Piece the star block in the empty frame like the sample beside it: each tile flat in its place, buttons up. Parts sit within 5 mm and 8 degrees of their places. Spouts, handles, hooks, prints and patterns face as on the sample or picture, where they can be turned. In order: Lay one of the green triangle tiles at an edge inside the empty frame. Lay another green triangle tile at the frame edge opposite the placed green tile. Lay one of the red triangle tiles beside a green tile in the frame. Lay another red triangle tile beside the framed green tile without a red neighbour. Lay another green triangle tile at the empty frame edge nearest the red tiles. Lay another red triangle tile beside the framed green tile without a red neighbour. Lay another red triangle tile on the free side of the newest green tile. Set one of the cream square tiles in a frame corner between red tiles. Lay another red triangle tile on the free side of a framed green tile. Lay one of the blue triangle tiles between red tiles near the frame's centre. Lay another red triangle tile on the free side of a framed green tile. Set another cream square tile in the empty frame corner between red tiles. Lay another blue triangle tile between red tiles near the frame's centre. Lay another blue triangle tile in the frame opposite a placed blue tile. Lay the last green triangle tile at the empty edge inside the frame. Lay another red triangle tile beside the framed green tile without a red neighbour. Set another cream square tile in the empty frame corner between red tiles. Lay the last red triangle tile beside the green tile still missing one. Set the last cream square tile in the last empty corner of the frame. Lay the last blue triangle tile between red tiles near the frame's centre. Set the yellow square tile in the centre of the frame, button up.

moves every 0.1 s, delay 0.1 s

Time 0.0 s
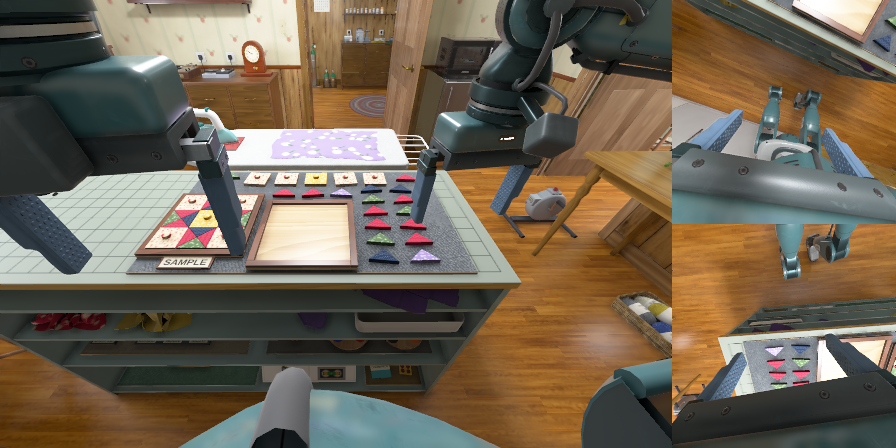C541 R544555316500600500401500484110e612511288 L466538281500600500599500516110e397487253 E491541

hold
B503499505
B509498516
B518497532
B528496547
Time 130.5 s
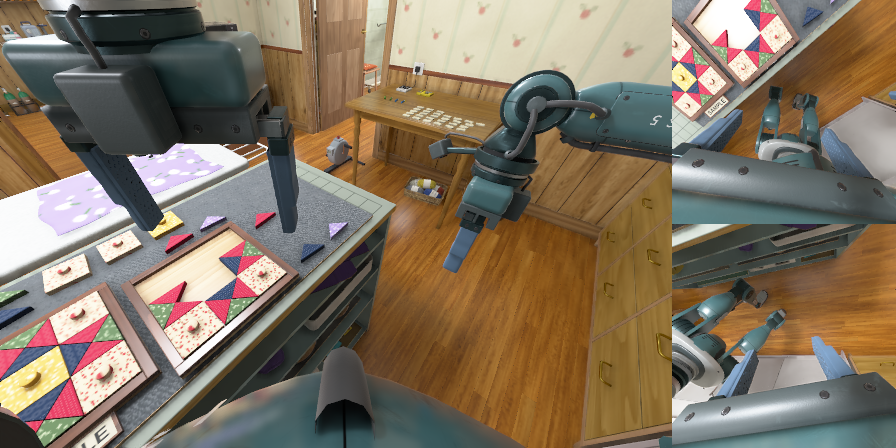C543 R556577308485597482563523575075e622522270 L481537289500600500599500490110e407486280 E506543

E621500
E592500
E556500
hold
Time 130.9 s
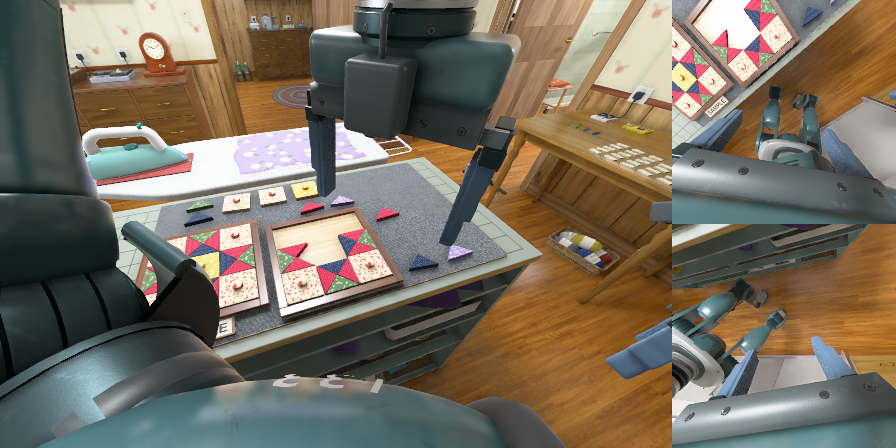C543 R588577272479597491591523535075e628522207 L514537291500600500582500443110e444486319 E535543

hold
hold
hold
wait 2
L503504502500496500500
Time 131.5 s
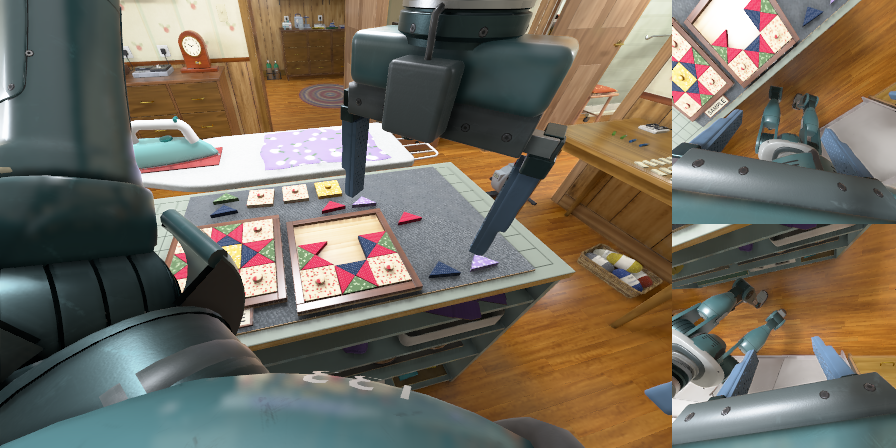C543 R590577266478597493593523530075e626522199 L517537291500600500579500438110e450486322 E538543

L507510506500490500500
L513520511500480500500
L519529516500471500460e513499501
L525537520500464500460e519498500
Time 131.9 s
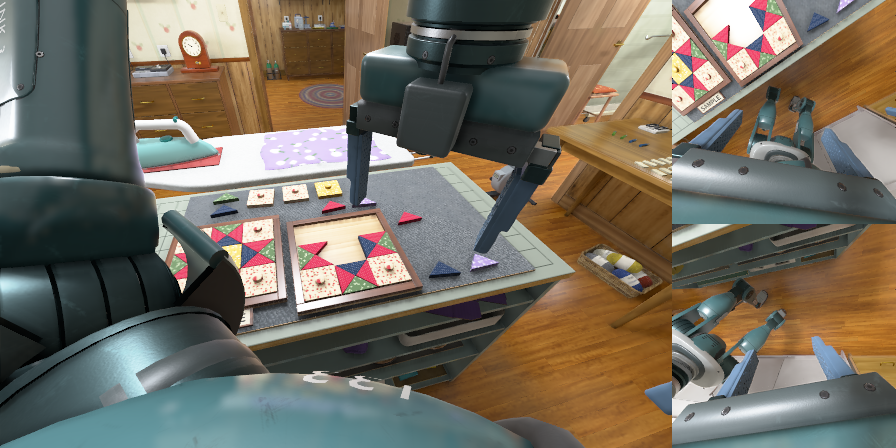C543 R590577266478597493593523530075e626522199 L520541293500600500587500451110e452486323 E538543

L528541523500460500460e524499500
L529543524500458500460e528501501
L529543524501457499460e531502501
L529543524501457499467e534504500
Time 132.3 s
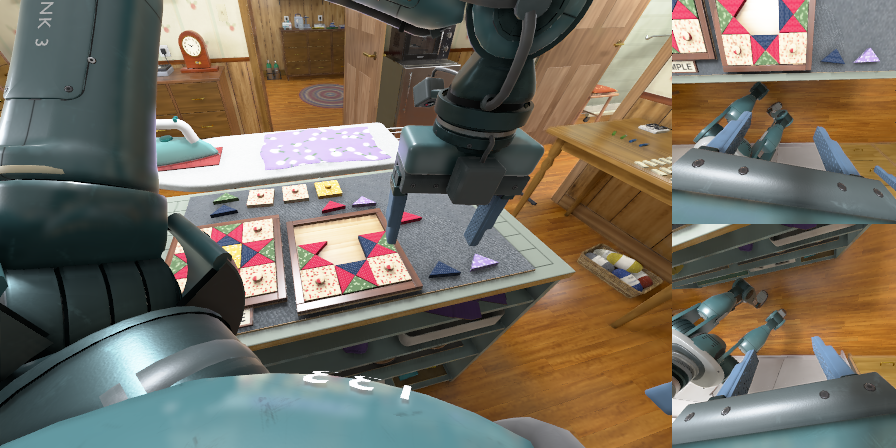C543 R590577266478597493593523530075e626522199 L532558302499600499600501506082e462486323 E538543

L529543524500457499500e536506499
L529543525500457499500e536516505
L529543524501457499500e533528513
L529544524500457499500e531536516
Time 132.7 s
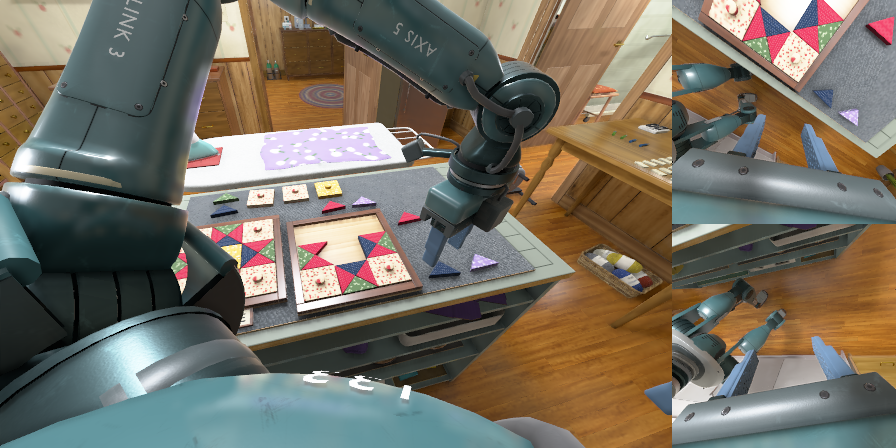C543 R590577266478597493593523530075e626522199 L545579314499600499572501570049e480493326 E538543

L529543523500457499500e529539514
L528542522500459499500e527540512
L525541520501463500500e524540509
L519535516501472500500e518535507
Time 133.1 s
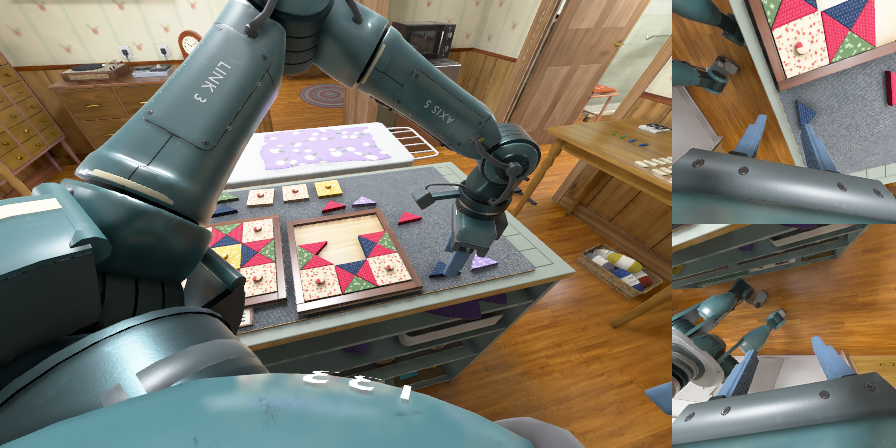C543 R590577266478597493593523530075e626522199 L555595322499600499525501597049e489505330 E538543

L514528510500480499500
L508517505500489499500
L503510502
hold
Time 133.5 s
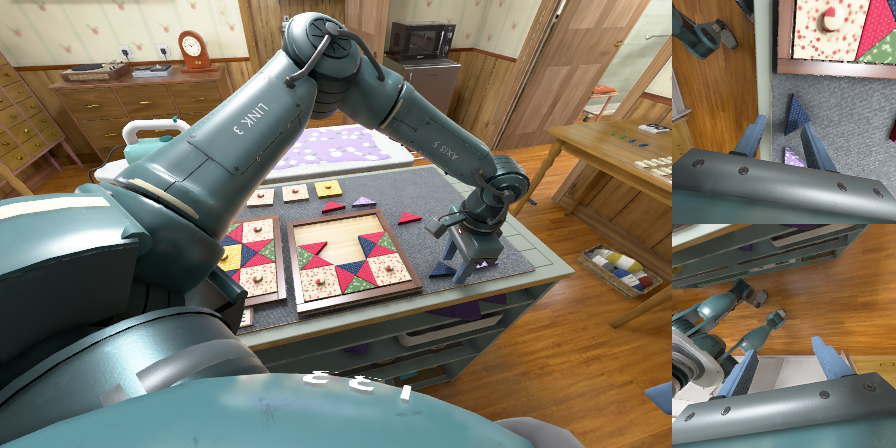C543 R590577266478597493593523530075e626522199 L562607327499600499493501600049e496517332 E538543

hold
hold
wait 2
L500498500
L500496500
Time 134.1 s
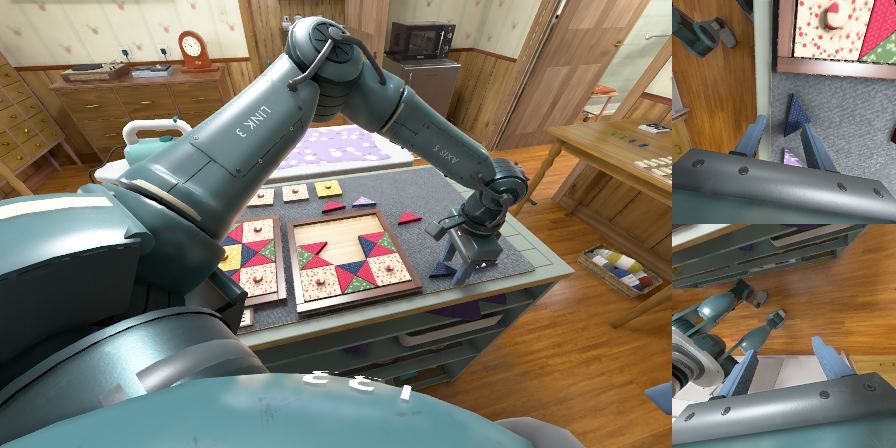C543 R590577266478597493593523530075e626522199 L562608327500600500494500600049e496517332 E538543

L500493501
L499492504500499500500
L497494509500498500500
L496498512500497500500
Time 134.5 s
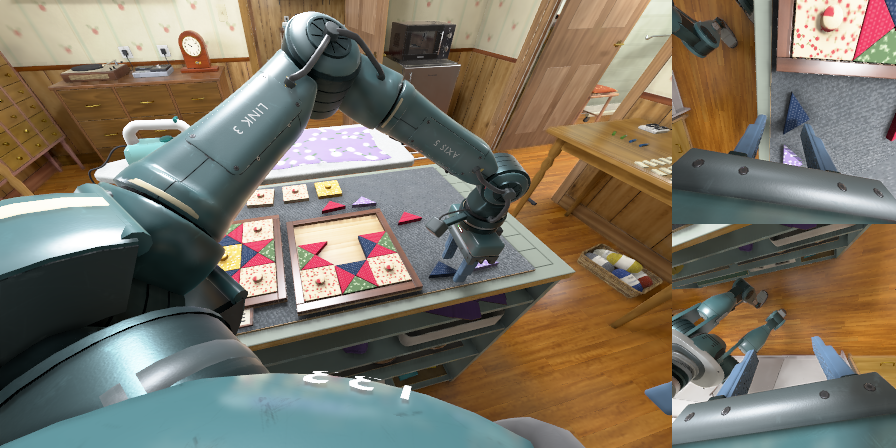C543 R590577266478597493593523530075e626522199 L562605328500600500493500600049e495516332 E538543

L497504512500497500500
L497509510500498500500
L498509506
L499506503e498507503
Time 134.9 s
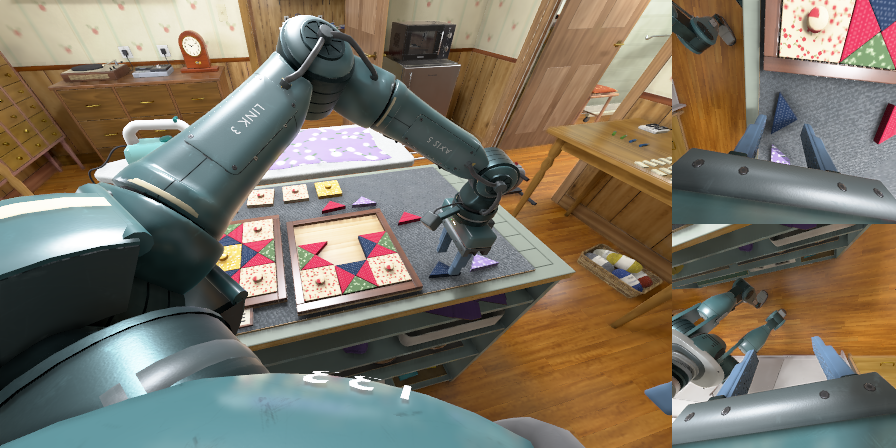C543 R590577266478597493593523530075e626522199 L560607333500600500490500599049e494517333 E538543

L500503501
hold
hold
hold
